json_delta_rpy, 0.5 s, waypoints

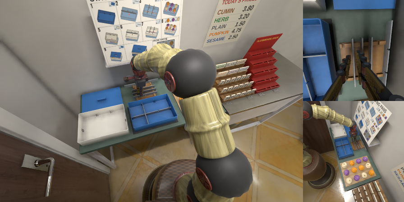R 615 249 68, 12 4 -99, 96 25 12, 15. Base. Camera 49 192 768, 57 -2 -82, -3 -100 0

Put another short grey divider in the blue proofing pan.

{"arm": {"position": {"x": 2.8, "y": -0.4, "z": -27.8}, "rotation": {"roll": -0.6, "pitch": -0.4, "yaw": 0.5}}}
